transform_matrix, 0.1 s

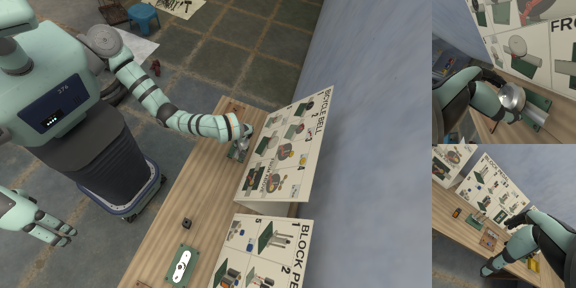R 456 -194 347, 0 0 -100, 100 0 0, 81, tips 13 -10 103, 18 89 104, 3 90 105. L 626 290 89, 1 0 -100, -22 -98 -1, 59, tips 13 -6 105, 18 -73 105, 3 -82 105. Base. Camera 708 -102 751, -20 43 -88, 84 54 7
right matrix: -0.001 1.000 -0.001 0.456 1.000 0.001 0.000 -0.194 0.000 -0.001 -1.000 0.347; gripper: 0.081; thumb: 0.013 -0.010 0.103; index: 0.018 0.089 0.104; middle: 0.003 0.090 0.105
left matrix: 0.975 -0.222 0.009 0.626 -0.222 -0.975 0.003 0.290 0.008 -0.005 -1.000 0.089; gripper: 0.059; thumb: 0.013 -0.006 0.105; index: 0.018 -0.073 0.105; middle: 0.003 -0.082 0.105
base: 0.000 0.000 0.000

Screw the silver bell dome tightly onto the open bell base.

right matrix: -0.001 1.000 -0.003 0.458 1.000 0.001 0.002 -0.195 0.002 -0.003 -1.000 0.346
left matrix: 0.938 -0.346 0.008 0.627 -0.346 -0.938 0.003 0.289 0.006 -0.005 -1.000 0.088; gripper: 0.051; thumb: 0.013 -0.012 0.105; index: 0.018 -0.067 0.105; middle: 0.003 -0.077 0.105
